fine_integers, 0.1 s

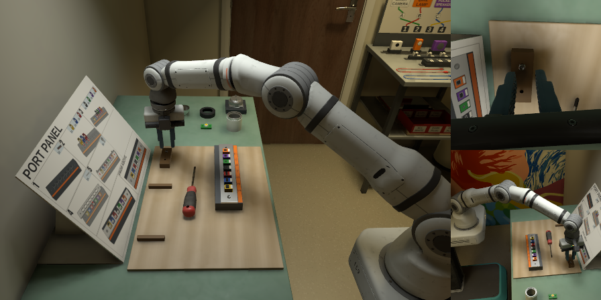R 646 -434 63, 0 0 -100, -100 -10 0, 22. Base. Camera 529 409 674, -6 -80 -60, -100 5 3
64555,-43408,6271,23259,-21076,3,2223,0,0,0

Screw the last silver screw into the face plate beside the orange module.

65011,-43886,6239,23717,-20576,-28,2223,7,0,0
